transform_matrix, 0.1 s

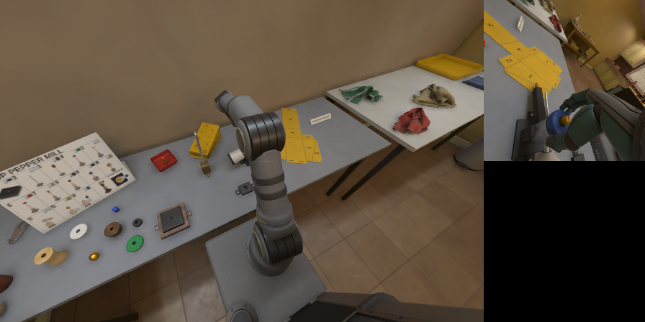R 452 -141 123, 1 0 -100, -67 -74 0, 47, tips 13 10 104, 20 69 106, 5 69 105. Base. Head -26 52. Camera 8 126 638, 56 -27 -79, -44 -90 0
matrix: 0.740 -0.672 0.006 0.452 -0.672 -0.740 0.000 -0.141 0.005 -0.004 -1.000 0.123; gripper: 0.047; thumb: 0.013 0.010 0.104; index: 0.020 0.069 0.106; middle: 0.005 0.069 0.105
base: 0.000 0.000 0.000
head: -0.455 0.904

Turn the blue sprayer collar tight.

matrix: 0.994 -0.108 0.005 0.452 -0.108 -0.994 0.003 -0.140 0.005 -0.004 -1.000 0.123; middle: 0.005 0.070 0.105
head: -0.452 0.904
